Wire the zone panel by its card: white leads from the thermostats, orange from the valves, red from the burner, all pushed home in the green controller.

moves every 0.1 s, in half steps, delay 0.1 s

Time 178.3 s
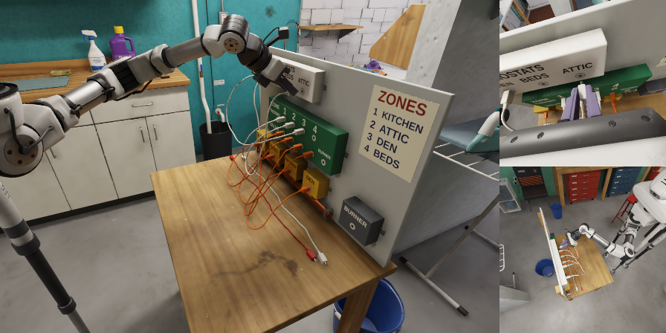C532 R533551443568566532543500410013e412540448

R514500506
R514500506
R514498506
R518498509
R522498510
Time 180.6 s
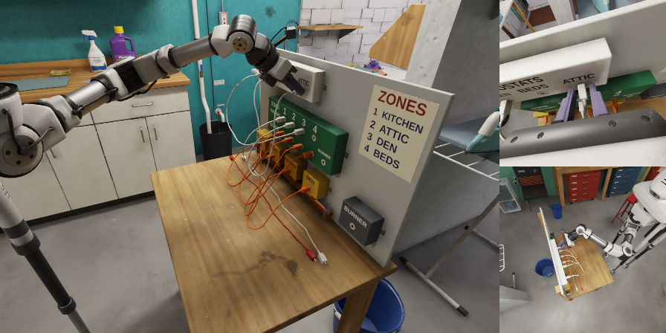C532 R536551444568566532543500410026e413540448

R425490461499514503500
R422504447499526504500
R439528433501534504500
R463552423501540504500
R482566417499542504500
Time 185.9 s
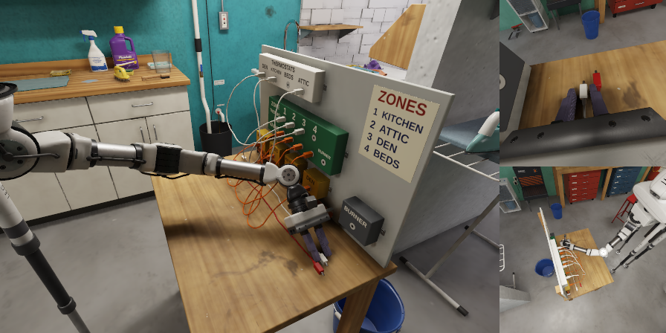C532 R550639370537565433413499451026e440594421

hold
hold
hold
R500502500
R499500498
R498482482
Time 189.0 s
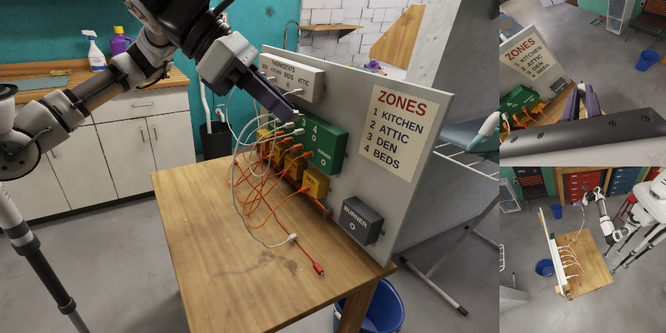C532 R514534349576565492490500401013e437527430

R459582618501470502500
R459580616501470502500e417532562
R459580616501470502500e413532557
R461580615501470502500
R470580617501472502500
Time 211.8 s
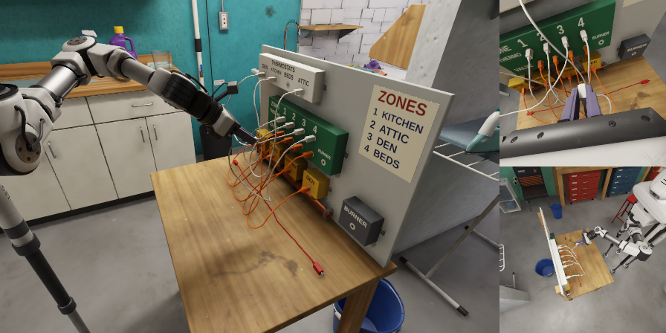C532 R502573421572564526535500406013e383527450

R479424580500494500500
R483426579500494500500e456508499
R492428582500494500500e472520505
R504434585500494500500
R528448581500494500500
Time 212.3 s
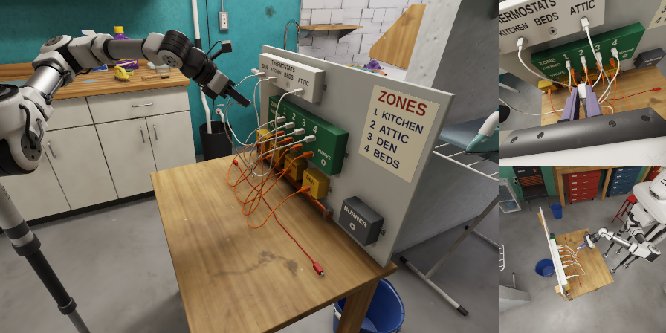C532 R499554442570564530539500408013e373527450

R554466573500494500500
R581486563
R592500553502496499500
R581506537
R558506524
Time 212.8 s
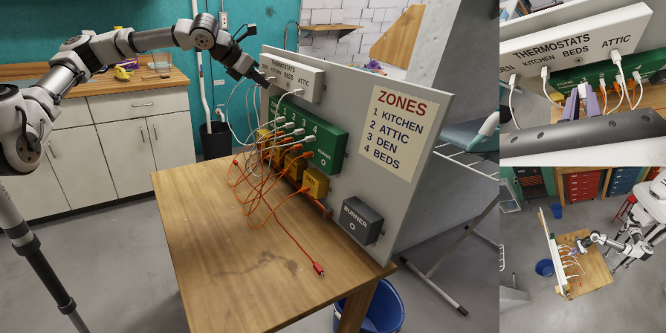C532 R517550458569565532543500410013e390527450

R531502511
R512500505
hold
hold
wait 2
R507502502
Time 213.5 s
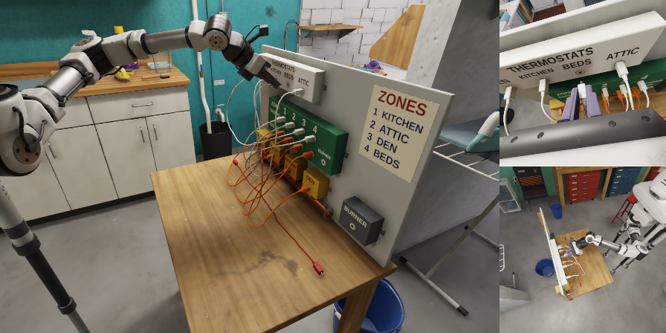C532 R521550460569564533543500410013e393528450

R514502506
R519502509
R519500509
R517500507
R514500506
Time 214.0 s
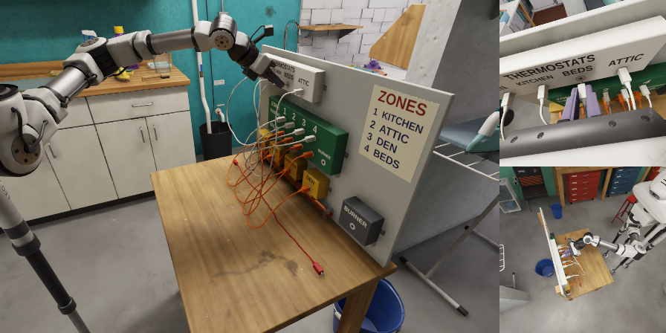C532 R526551461569564533543500410013e397528449

R509500503
hold
hold
R505500503
R510500505
R517500507
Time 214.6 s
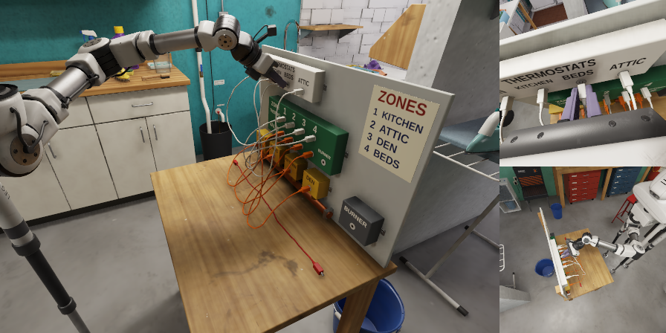C532 R527551462568565533543500410013e399529449

R524500511
R524498511
R521496508
hold
hold
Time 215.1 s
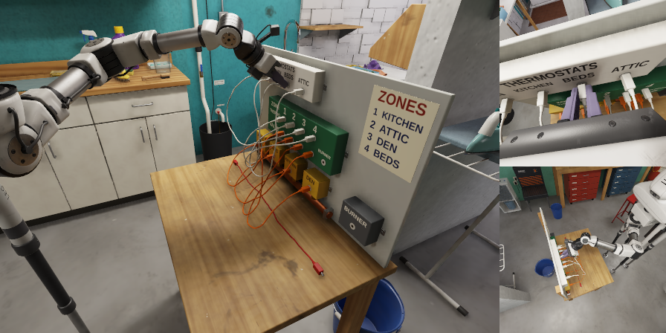C532 R528551463567567532543500410013e401528448

R524498509
R526498511
R526498511
hold
hold
R523498507502502493500
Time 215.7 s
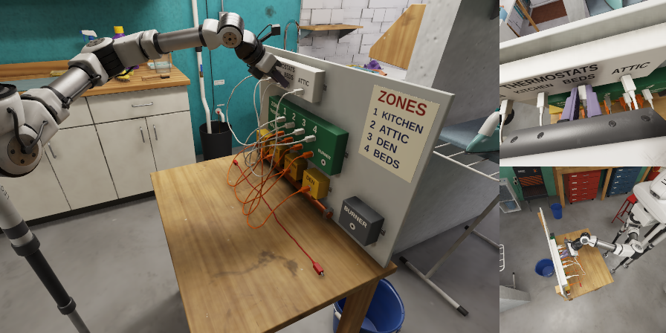C532 R528551463567567532543500410013e402529448

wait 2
R521500508
R519502507
R521504506
R521506508
R523506507
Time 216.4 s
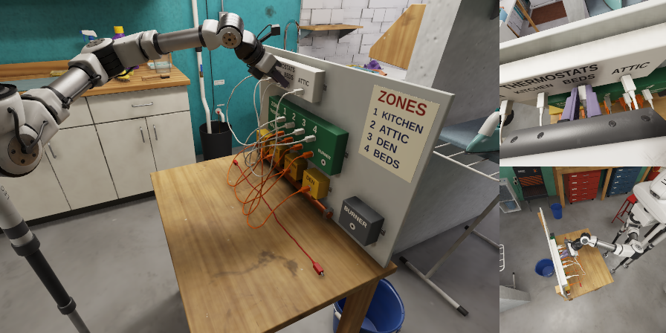C532 R528551463568566532543500410013e402529448

R524506509
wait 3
R514502506501500497500
R507500502
R503502501503500495500
R503502501505500488500
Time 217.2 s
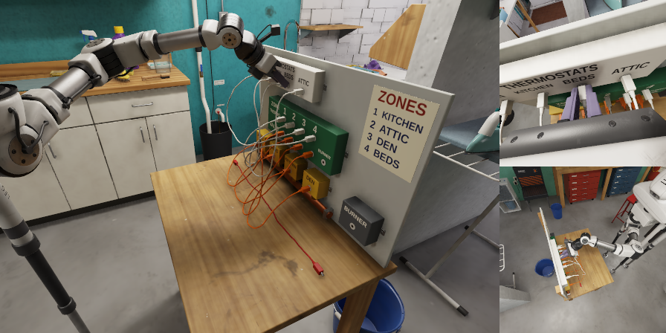C532 R528551463568566533543500410013e401529449

R503502501507502483500
R505504503509502481500
R507502502506500486500
R509502503
R514502506
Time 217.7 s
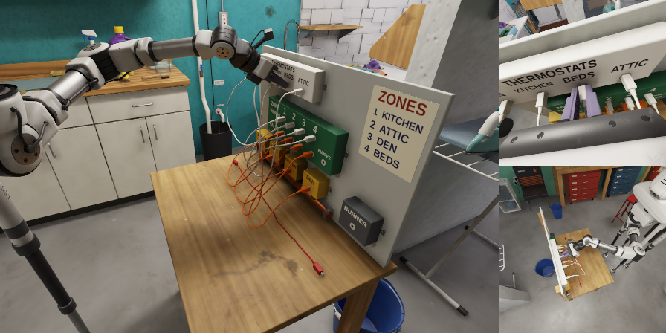C532 R528551463575555536543500410013e396532450

R518504509
R520504510
R523506512
hold
hold
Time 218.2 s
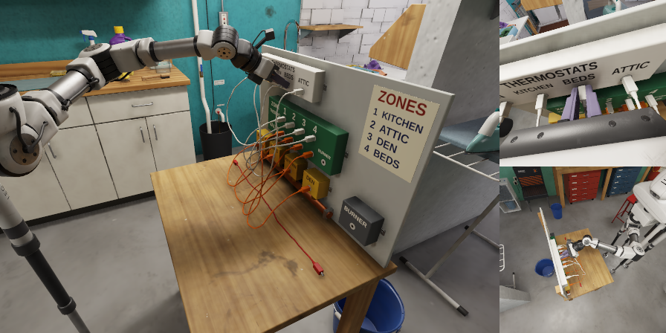C532 R529551463575556535543500409013e398532450

hold
R508502504
R500500500
R497500499
hold
hold
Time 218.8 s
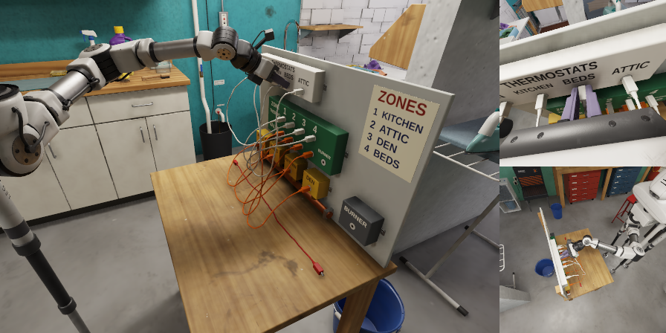C532 R529551463576555536543500410013e397532450

R497500499500500500510
R497500499500500500509
hold
hold
hold
hold
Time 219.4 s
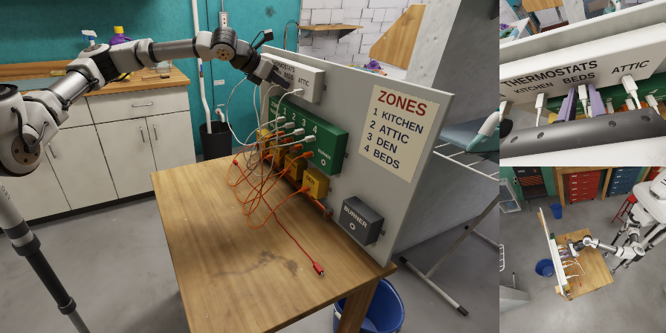C532 R529551463576554536543500410022e396532450

R497498499
R482494491
R463492482501502502500e465486501
R435490468501508502500e434488504
R416492453499516503500e411494505
R415508437499524503500e409506504
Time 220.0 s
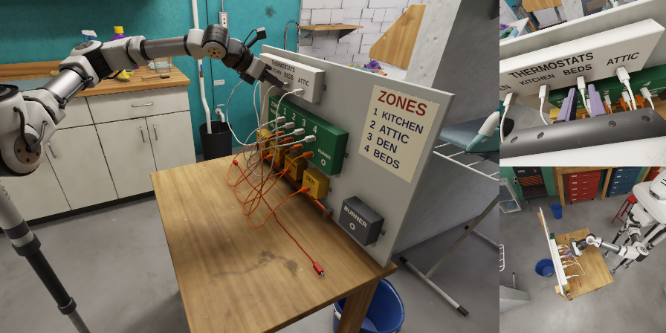C532 R519549458577555533539501408022e384530451

R425528421499530503500
R436542411501532502500
R444548409501532504500
R450550407499534504500
R453554404499534504500
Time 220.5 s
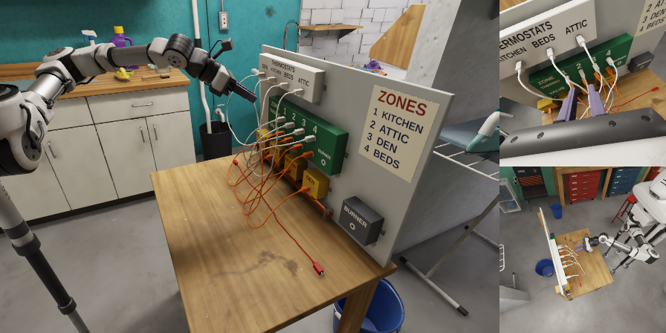C532 R501557437582556513515502401022e367537451

R461558403499532503500
R471562402501532502500
R482566403501534504500
R491570404499534504500e519528507
R502572405499532504500
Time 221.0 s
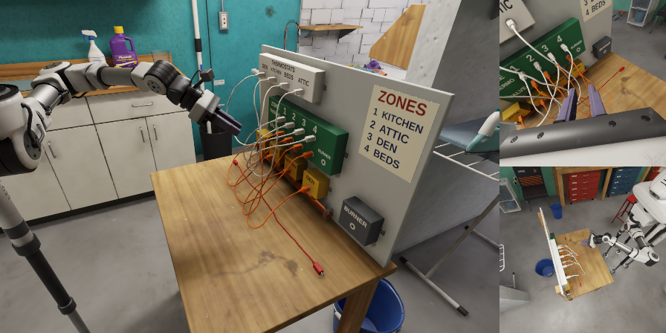C532 R494573412581558490485503401022e365546452

R511572408501532504500
R518574410501532504500
R525574414501532502500
R528574416501532502500
R530574417501532502500
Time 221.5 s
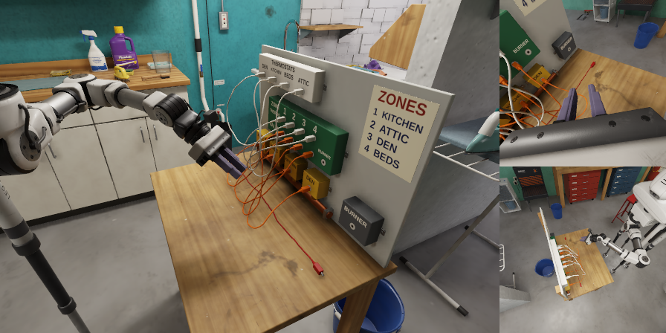C532 R498591388573560468458503409022e381556454

R533574418501532504500e585526496
R534574420501532504500e589520491
R541574424501532502500
R550572432501532502500
R562568445501532504500
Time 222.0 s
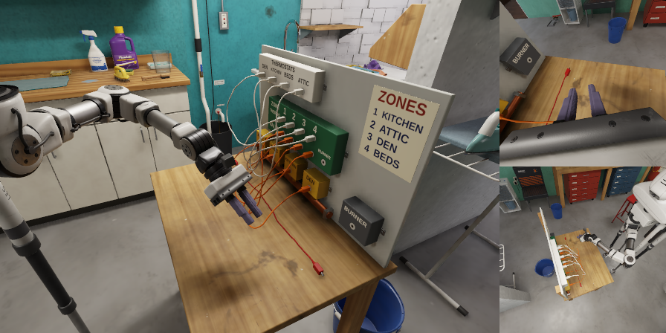C532 R508611368559562449433502425022e405563451

R573564460501532504500
R584556482501532502500
R590548499501532502500
R593536517501532502500
R593526527501530502500
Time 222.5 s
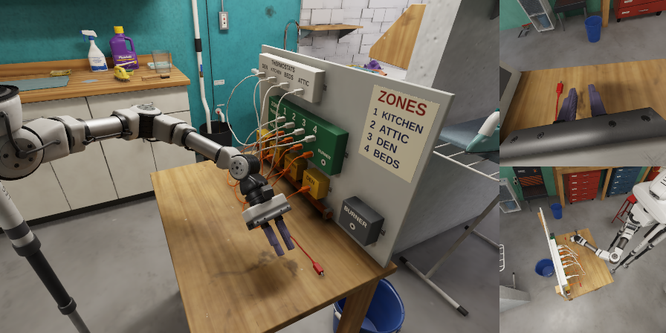C532 R528626362540564435415500448022e428578439

R576516528500518500500
R553510523
R528506516501500497500
hold
hold
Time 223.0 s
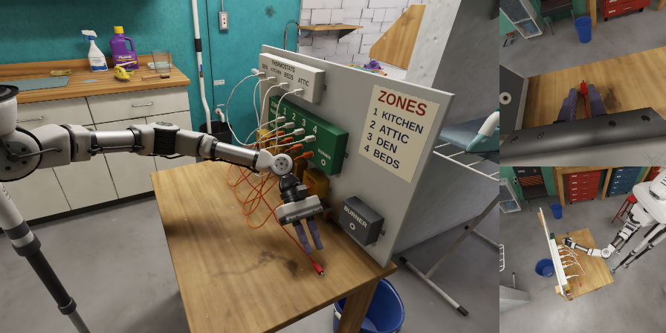C532 R543630367532564430409500458022e438582430

hold
hold
R504506492500502500500
R508516485
R511534476501504502500
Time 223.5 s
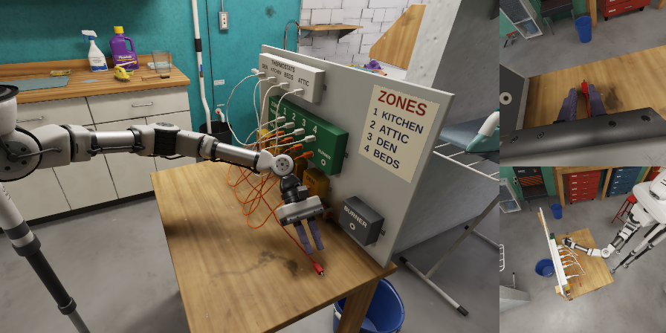C532 R544631366532564430409500458022e439582429

R511544474502506499500
R508542479
R505532490500500500500
R501516497
R500506500
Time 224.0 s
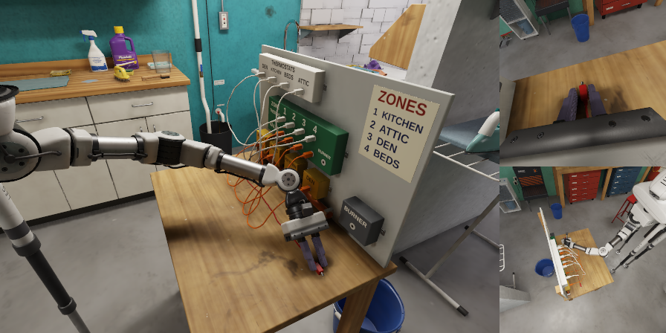C532 R545640362530564430408500461022e442587424

hold
hold
hold
R500500500500500500478
hold
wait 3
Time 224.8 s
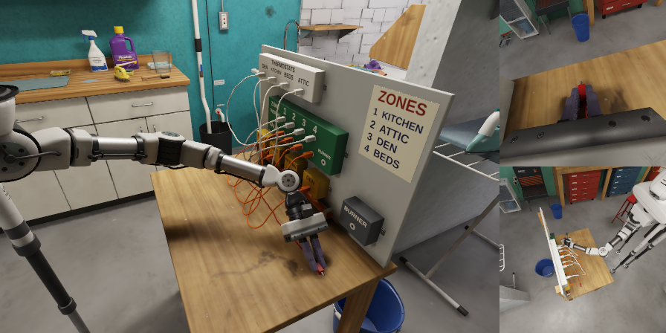C532 R545640362530564430408500460013e442587424

hold
R499488490
R498468473
R496442449
R491418423
R486402408
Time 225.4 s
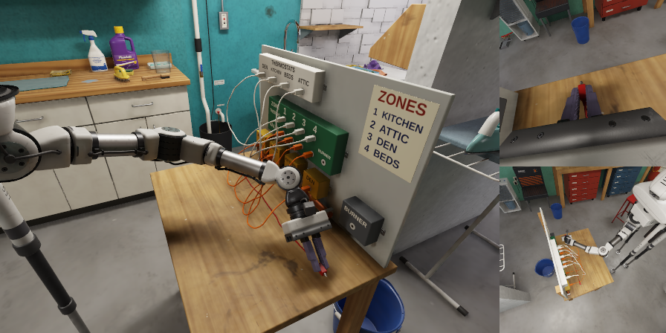C532 R545629352530565430408500460013e444581425

R482398403
R481398405500494500500
R478398410500484500500
R475392420499474498500
R471386427499470498500
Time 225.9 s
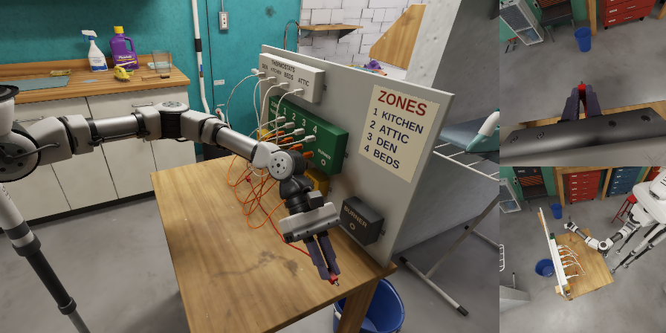C532 R539602329537565434413500451013e449558425

R468380439498468501500
R464376451498468501500
R461374462498468501500e481374479
R457372470499470503500e484426488
R455374476499470503500e494476495
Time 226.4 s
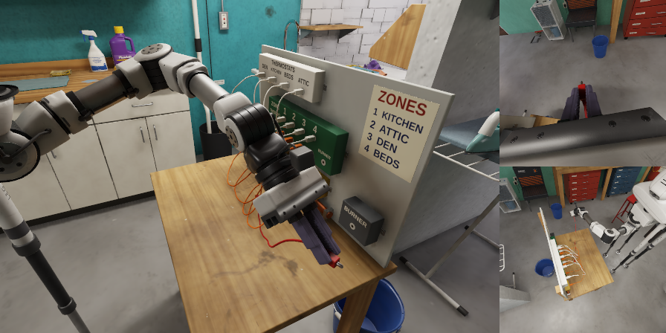C532 R529570316554565446429500430013e446526421

R454374481498468501500e503490491
R454372481500468500500e510482478
R454370479500468500500e522484464
R448374483500468500500e526484456
R444382495501468502500e516470457
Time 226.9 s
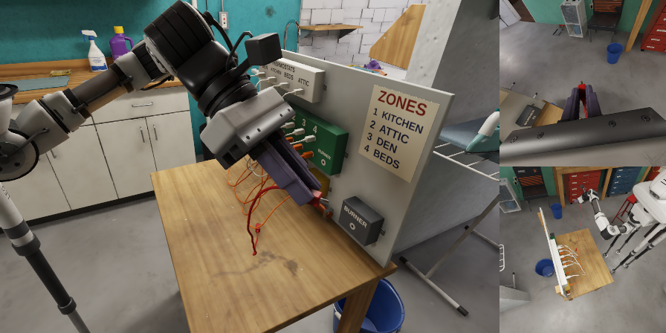C532 R517537312567565463452500412013e449522415

R450436516501470502500e490456482
R470526543500470500500
R495600563500468500500
R508630567501468502500
R512632563501468502500
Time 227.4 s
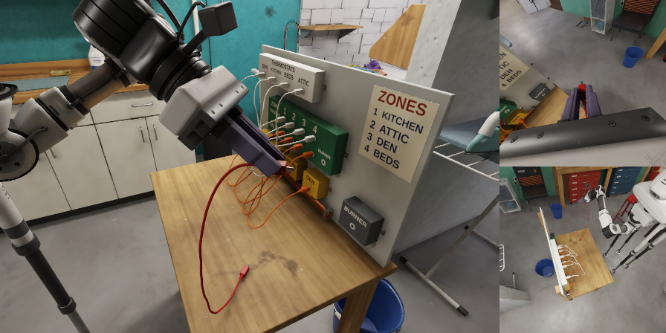C532 R511545322574565483478500402013e446520418

R511630562501468502500
R511628562500468500500
R512630563502468499500
R512630563503470501500
R511628562501470502500
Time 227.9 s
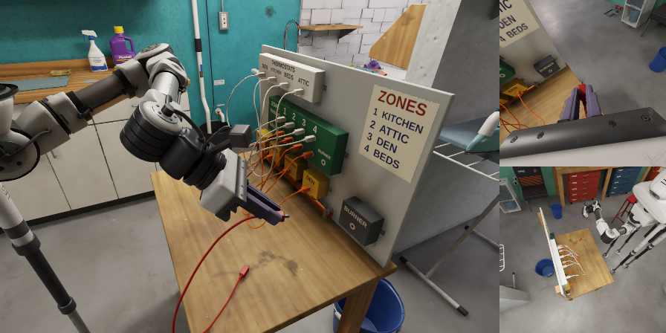C532 R514578338576565504506500400013e448532422

R518624564500468500500
R527622567500468500500
R543612568500468500500
R562600571502470499500
R582580568502474499500e513544489
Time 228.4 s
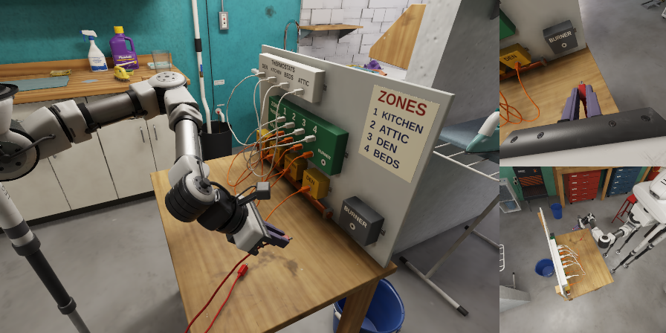C532 R523609355571565525534500406013e451548422

R601556567500480500500e514530485
R616534562500488500500e517522480
R624522560e518518478
R612514551
R588506541497500499500
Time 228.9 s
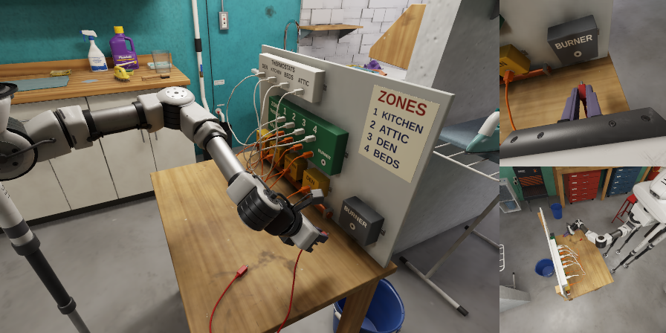C532 R551620371568566533543501410013e455555417

R556498526
R526496511
hold
hold
hold
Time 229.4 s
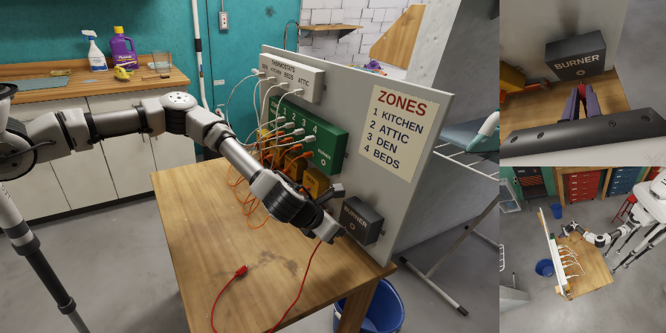C532 R558620375568566532543500410013e456556415

hold
hold
hold
hold
R509502501
R516504505
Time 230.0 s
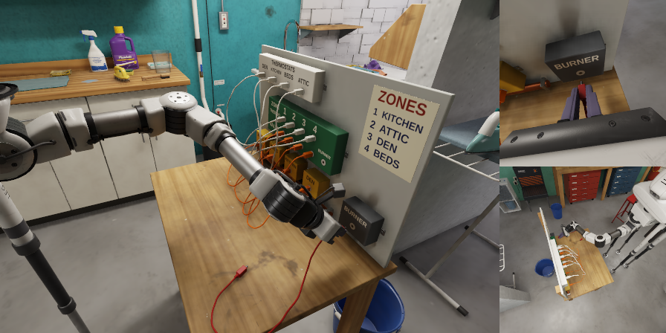C532 R559620375568566532543500410013e457556415

R519504507
R519502507
R517500507
R514500506
R513500507
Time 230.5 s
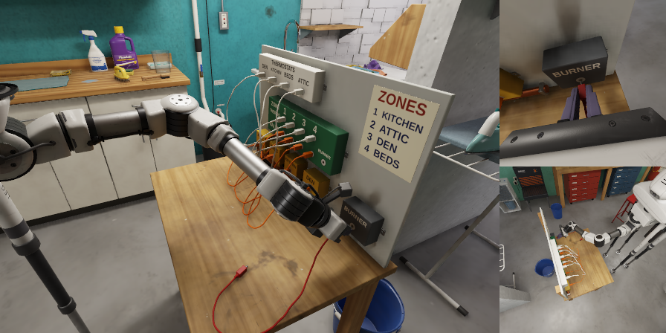C532 R563620377568566532543500410013e458557413

R514500506
R520500510
R524498509
R519498509501502497500
R519498507
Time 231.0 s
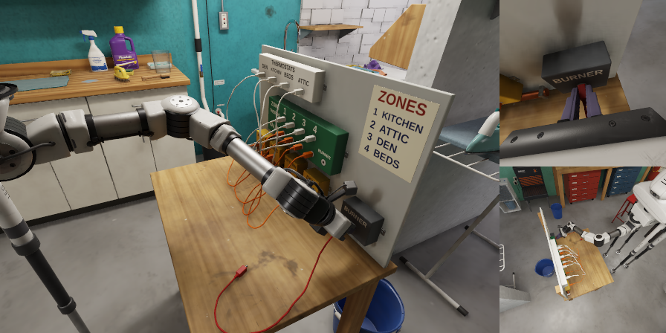C532 R565620378567567532543500410013e458558412

hold
hold
hold
R509498503
R502498499
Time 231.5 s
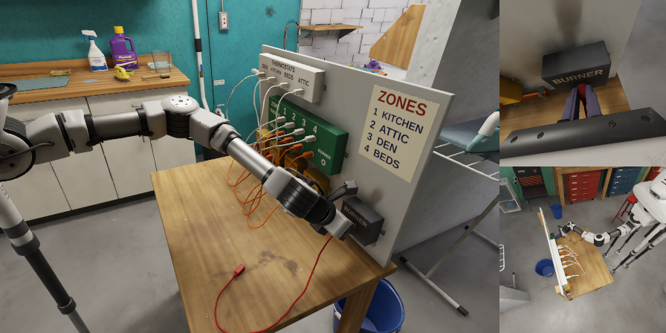C532 R565620378567567532543501410013e458558412

R499498498
hold
hold
R500498500499500498510
R499498498499500498509
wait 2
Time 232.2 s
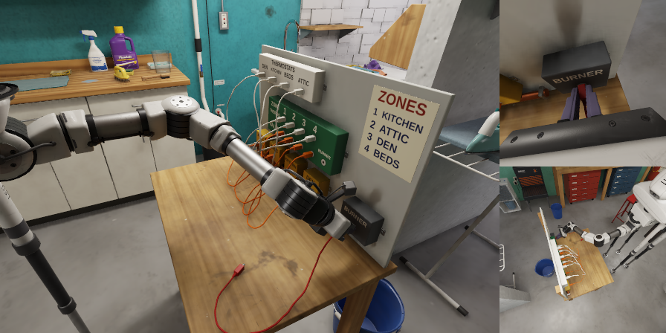C532 R565621378568566532543500410013e458558413

hold
hold
R496500501
R479496492e496488508
R454490481
